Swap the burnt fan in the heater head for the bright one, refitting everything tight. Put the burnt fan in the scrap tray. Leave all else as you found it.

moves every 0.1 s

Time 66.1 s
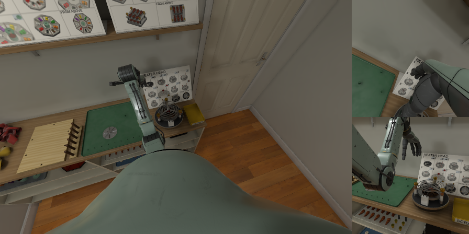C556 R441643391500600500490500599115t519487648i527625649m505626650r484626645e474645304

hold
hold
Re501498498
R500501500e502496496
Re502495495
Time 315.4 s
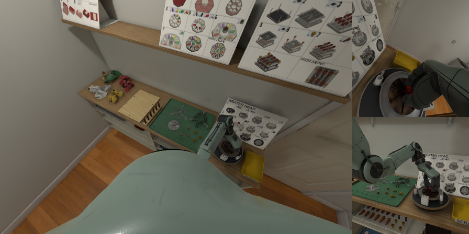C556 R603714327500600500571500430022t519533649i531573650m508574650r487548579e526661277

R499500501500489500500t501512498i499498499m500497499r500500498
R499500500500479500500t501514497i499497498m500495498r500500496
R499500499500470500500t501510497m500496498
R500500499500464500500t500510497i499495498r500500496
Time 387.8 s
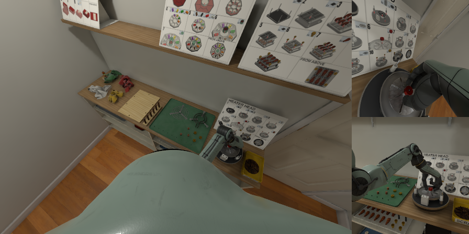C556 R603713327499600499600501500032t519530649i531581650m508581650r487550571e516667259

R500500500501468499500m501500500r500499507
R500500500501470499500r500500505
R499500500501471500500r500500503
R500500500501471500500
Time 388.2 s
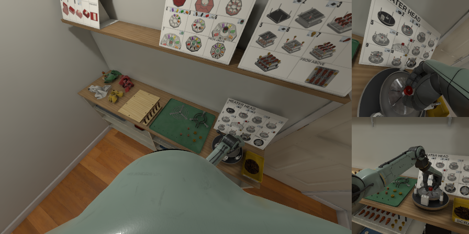C556 R603713327500600500589500546032t519531649i531581650m509581650r487549579e513668254

R500500500501472500500
R500501500500472501500
R500500500500471501500
R500500500500470500500
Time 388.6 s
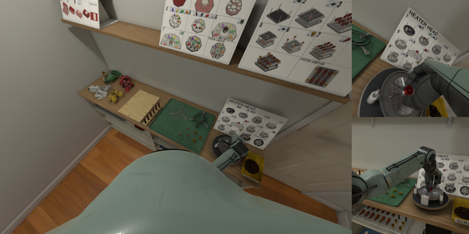C556 R602713327500600500561500579032t519531649i531581650m509581650r487549579e517668253

R500500500501469500500
R500500500500467501500
R501500500500465501500
R501500500500464501500
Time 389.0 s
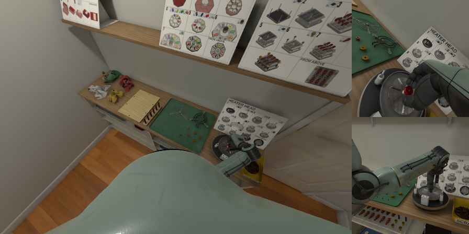C556 R603714327501600500516500599032t519531649i531581650m509581650r487549579e527665257

R500500500500464501500
R500499500499463501500
R500499500499463501500
R500499500500464501500
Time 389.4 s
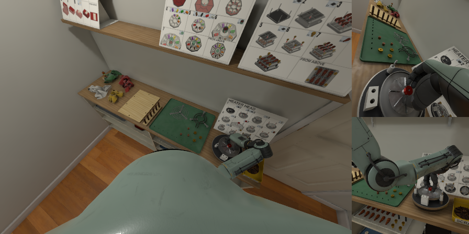C556 R603713327501600500461500592032t519531649i531581650m509581650r487549579e542659263

R500500500499470501500
R500499500499477501500
R499499500499487501500
hold
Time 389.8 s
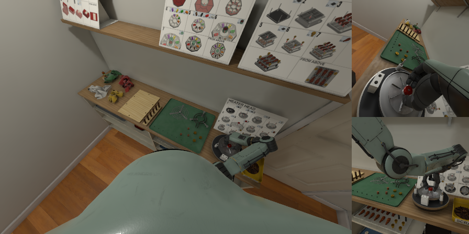C556 R602713327500600500432500573032t519531649i531581650m509581650r487549579e551653268

hold
R500499500500500500500
R500500500
Rt500502500i500499500m500498500
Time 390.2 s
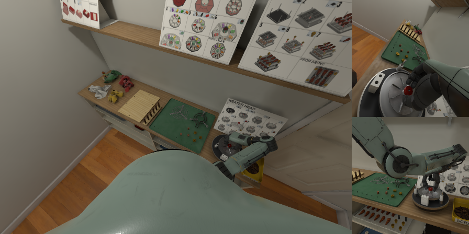C556 R602713327500600500431500573032t519531649i531581650m509581650r487549579e551653269

Rt500505500i500495500m500495500
Rt500505500m500495500
Rt500505500i500495500m500494500
R500500500500501500500t500499500i500495500m500494500
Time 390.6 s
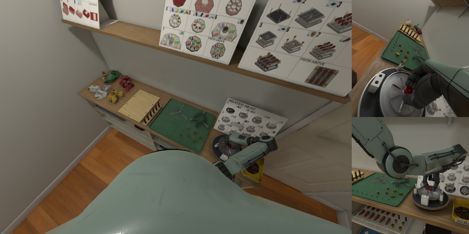C556 R603713327500600500431500573022t519535649i531576650m509575650r487549579e551653269

Rt500499500i500495500m500494500
Rt500504499i500499500m500498499
Rt501511498i499498499m499497498r500500498
R500500499500502500500t501517496i499496498m499496497r500500496
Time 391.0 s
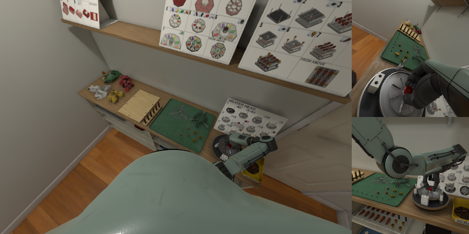C556 R603713327500600500432500573020t519535649i531575650m508574650r487549578e551653269

R500500500500510500500t502516496i499495498m499494497
R500500500500519500500t502516496i499493498m500493497r500500497
R499500500500528500500t502515496r500500497
R499500500500534500500r500500497
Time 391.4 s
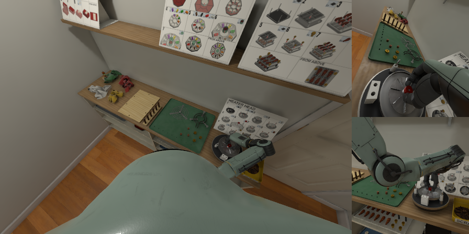C556 R603713327500600500460500592018t519537649i531575650m508573650r487549574e545658264

R499500500500536500500r500501497
R499500500500536499500r500501497
R499500500500536499500
R499500500501537499500r500501497
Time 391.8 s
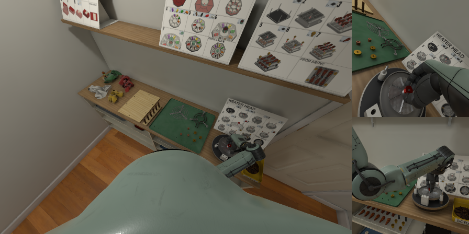C556 R603713327499600500514500599018t519537649i531575650m508573650r487550570e530664258

R499500500501535499500
R499500501500534499500
R500500501500532500500r500501499
R500500500500530500500
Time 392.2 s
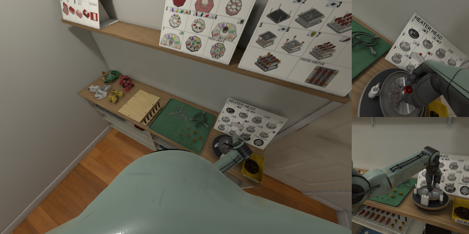C556 R603713327499600501560500580018t519537649i531575650m508573650r487551568e518668254

R500500501500529499500
R500500501499529499500
R500500501499528499500
R500500501500528499500
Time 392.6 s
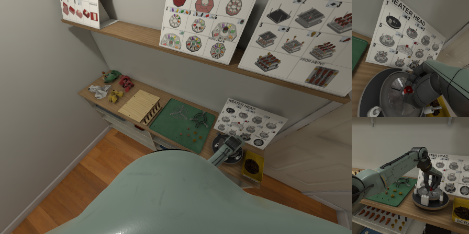C556 R603713327500600500588500547018t519537649i531575650m508573650r487551568e514668253

R500500501500529500500
R500500501499530500500
R500500501499531500500
R500500501499533500500
